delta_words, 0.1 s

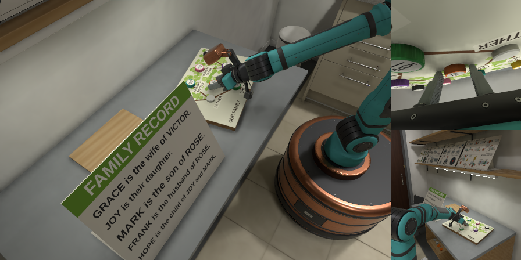R 62 724 796, -61 67 42, -56 0 -83, 49. Base. Camera 763, -2 79 61, 100 2 0

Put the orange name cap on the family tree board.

R left 1 up 14 away 1 tipaway 0
